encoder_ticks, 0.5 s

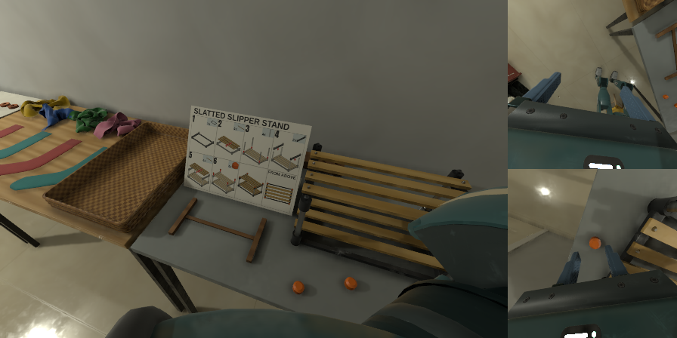R joints 70 110 -116 72 -65 51 -39, 107 -715 880, -1 0 -100, 16 99 0, 46. L joints 117 68 -103 112 -76 98 -136, 399 318 1144, 0 0 -100, 0 -100 0, 110. Torso joints 473. Base. Camera 105 -36 1407, 67 -32 -67, -43 -90 0
2843,3300,731,2871,1304,2632,1603,46,3385,2821,876,3319,1185,3162,497,110,473,0,0,2048

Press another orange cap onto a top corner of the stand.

2862,3253,648,2841,1358,2574,1581,46,3385,2821,876,3319,1185,3162,497,110,473,0,0,2048
